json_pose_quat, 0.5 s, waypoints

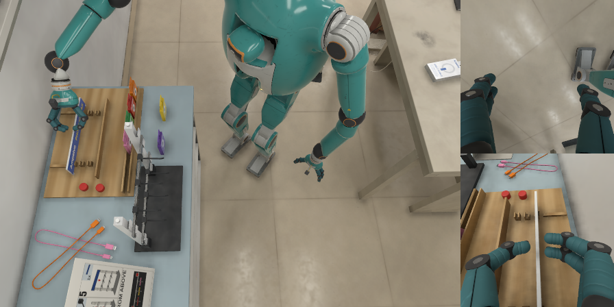R 679 -360 868, 54 46 -71, 65 -76 -1, 19, tips 0 -19 129, 12 18 130, -12 18 130. L 31 364 352, 0 0 -100, 2 -100 0, 126, tips 0 75 145, 12 -74 147, -12 -74 147. Base. Camera 765 391 1916, -33 -23 -92, -62 78 3
{"right": {"position": [0.679, -0.360, 0.868], "rotation": [0.134, -0.868, -0.317, -0.358], "gripper": 0.019, "thumb": [0.000, -0.019, 0.129], "index": [0.012, 0.018, 0.130], "middle": [-0.012, 0.018, 0.130]}, "left": {"position": [0.031, 0.364, 0.352], "rotation": [0.001, 1.000, 0.012, 0.002], "gripper": 0.126, "thumb": [0.000, 0.075, 0.145], "index": [0.012, -0.074, 0.147], "middle": [-0.012, -0.074, 0.147]}, "base": [0.000, 0.000, 0.000]}

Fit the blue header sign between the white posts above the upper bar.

{"right": {"position": [0.677, -0.360, 0.825], "rotation": [0.133, -0.868, -0.316, -0.359], "gripper": 0.020}, "left": {"position": [0.030, 0.364, 0.351]}}
